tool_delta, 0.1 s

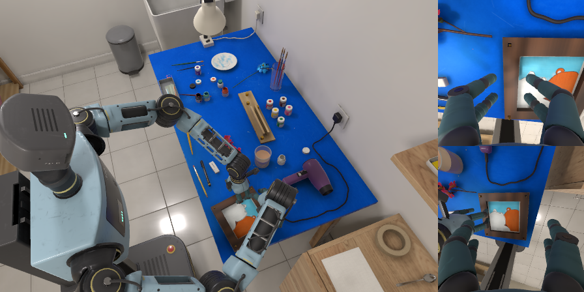R 115 988 397, -10 98 19, 45 21 -87, 112, tips 19 -66 131, 19 66 131, -19 67 131, -19 -66 131. L 25 1126 527, 0 100 -1, 47 0 -88, 46, tips 18 31 130, 19 -31 131, -19 -31 131, -19 31 131. Base. Camera 1185, -4 83 56, 100 5 0

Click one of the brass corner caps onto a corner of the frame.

R500500500500500500500i500500500m500500500r500500500 L500500500500499500501t500500500i500499500m500499500r500501500 B500500500
